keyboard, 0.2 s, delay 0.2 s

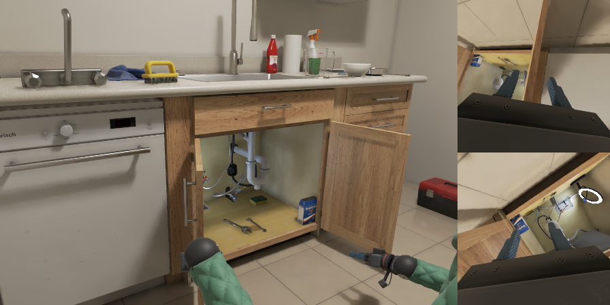R 557 809 1248, -57 26 78, -81 -33 -48, 58. L -75 595 855, -8 65 76, -99 0 -11, 58. Base. Camera 906, 0 28 96, 100 -1 0

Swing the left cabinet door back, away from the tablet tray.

L> a1 w25
